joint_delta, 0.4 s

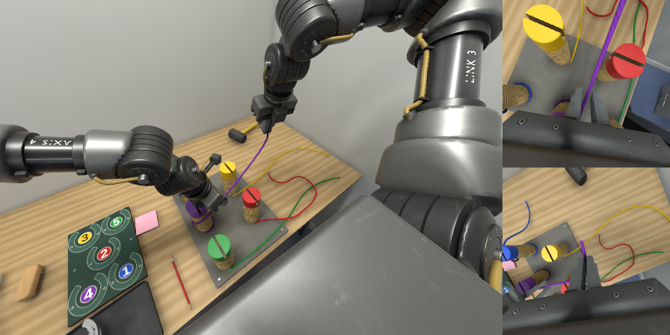R joints 139 46 -121 129 -74 13 -2, 464 -326 1114, 28 -5 -96, -17 -99 0, 5. L joints 104 -3 -107 110 -49 -6 -55, 406 -118 960, 8 -40 -91, -98 -21 1, 16. Torso joints 733. Base. Camera 117 -43 1427, 56 -36 -74, -54 -84 0

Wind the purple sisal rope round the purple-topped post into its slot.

R500500500500500500500496 L499501499503501493500493 B500500500
